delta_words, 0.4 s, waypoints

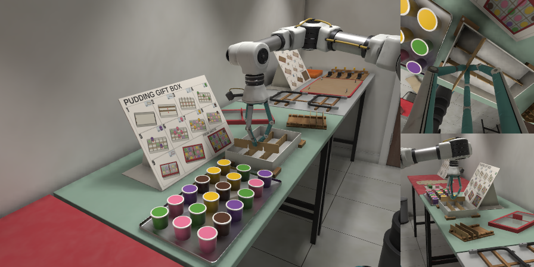R 176 408 933, 5 100 0, 56 -3 83, 0, tips 0 -9 198, 4 2 199, -4 2 199. Base. Camera 482, -1 37 93, 100 4 0

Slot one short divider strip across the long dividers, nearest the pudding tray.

R left 1 down 12 away 1 tipaway 2 tipleft 2 open 8t500511496i484491492m516491492
